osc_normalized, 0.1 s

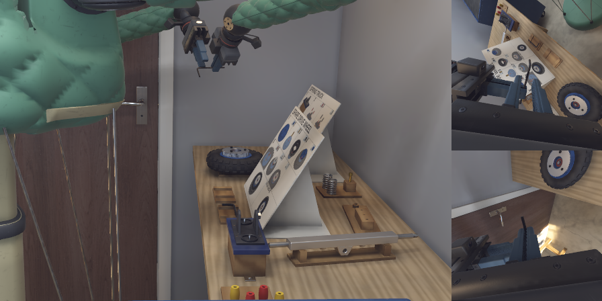R 630 227 374, 11 70 -71, -11 -70 -70, 3. L 601 255 389, -11 -70 -70, 11 70 -71, 20. Base. Camera -413 -1347 591, 55 80 -25, 83 -56 3

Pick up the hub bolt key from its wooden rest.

[0.000, 0.000, 0.000, 0.000, 0.000, 0.000, 1.00, -0.007, -0.040, -0.037, 0.000, 0.000, 0.000, 0.64, 0.000, 0.000, 0.000]
